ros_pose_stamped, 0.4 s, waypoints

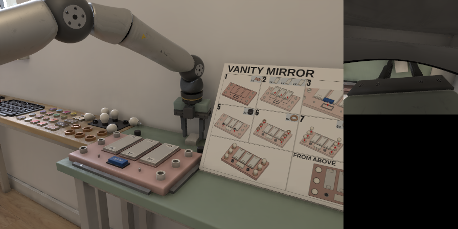R 659 374 748, 7 12 -99, 87 -49 0, 46. Base. Camera 489 -390 1061, 12 95 -30, 99 -13 -1
pose: {position: {x: 0.6592, y: 0.3739, z: 0.7479}, orientation: {x: -0.861, y: -0.503, z: -0.059, w: 0.036}}
gripper: {position: 0.0458}
base: {forward: 0.0000, left: 0.0000, turn_left: 0.000}

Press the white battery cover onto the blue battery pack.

pose: {position: {x: 0.6590, y: 0.3740, z: 0.7385}, orientation: {x: -0.860, y: -0.506, z: -0.059, w: 0.036}}
base: {forward: -0.0001, left: 0.0000, turn_left: 0.000}
